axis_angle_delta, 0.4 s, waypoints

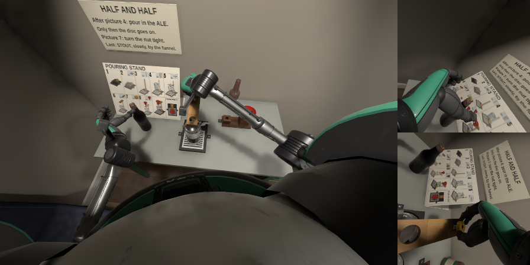R 497 -102 262, 29 -33 -90, 82 57 6, 21, tips 15 29 124, 24 64 125, 6 65 125, -10 43 56, -22 42 51. L 460 208 292, 90 -33 -27, -35 -94 0, 88, tips 15 5 124, 21 -98 126, 4 -98 125, -13 -98 121, -28 -97 106. Base. Head -14 60. Camera 67 -16 704, 47 -12 -87, -24 -97 0

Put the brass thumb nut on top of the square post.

right position: 0.0 0.0 -1.0; gripper: 0.6; thumb: 0.1 1.6 -0.5; index: -0.1 -0.9 -0.2; middle: 0.0 -0.6 -0.2; ring: 0.0 -0.1 0.0; little: 0.1 0.0 0.0
left position: 0.0 0.0 0.0; thumb: 0.0 0.0 0.0; index: 0.0 0.1 0.0; middle: 0.0 0.0 0.0; ring: 0.0 0.0 0.0; little: 0.0 -0.1 0.0
base: 0.0 0.0 0.0
head: 0.1 -0.2
